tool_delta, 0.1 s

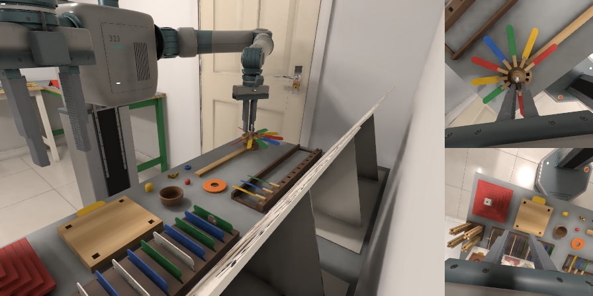R -237 143 325, 0 100 0, 49 0 87, 50. L 106 286 882, 0 100 0, -94 0 -34, 14. Base. Camera 356, 1 39 92, 100 -2 0

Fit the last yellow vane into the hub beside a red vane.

R500500500 L500500493500500500508 B500500500
